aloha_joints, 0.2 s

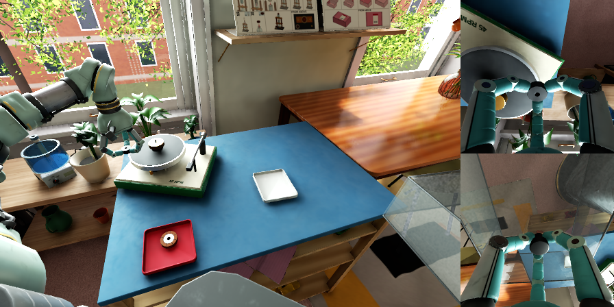R joints 126 59 -94 107 -119 142 86, 398 -332 302, 0 0 -100, 0 100 0, 15, tips 0 -13 144, 14 10 144, -13 10 145. L joints 100 75 -92 83 -129 121 129, 444 552 131, 0 -1 -100, -95 30 0, 25, tips 0 21 132, 17 -10 132, -17 -9 132. Torso joints 250. Base. Head 24 38. Camera 103 36 534, 72 32 -62, 41 -91 0
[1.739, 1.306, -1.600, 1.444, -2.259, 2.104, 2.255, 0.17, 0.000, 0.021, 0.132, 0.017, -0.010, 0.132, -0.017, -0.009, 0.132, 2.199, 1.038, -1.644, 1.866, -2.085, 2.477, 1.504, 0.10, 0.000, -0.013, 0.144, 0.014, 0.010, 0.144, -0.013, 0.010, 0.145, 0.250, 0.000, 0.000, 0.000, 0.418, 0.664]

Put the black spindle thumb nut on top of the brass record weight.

[1.722, 1.106, -1.576, 1.252, -2.280, 2.122, 2.540, 0.07, 0.000, 0.018, 0.130, 0.011, -0.007, 0.128, -0.011, -0.006, 0.128, 2.204, 1.036, -1.645, 1.864, -2.085, 2.481, 1.501, 0.29, 0.003, 0.016, 0.123, -0.033, -0.015, 0.083, 0.032, -0.014, 0.091, 0.251, 0.000, 0.000, 0.000, 0.418, 0.664]
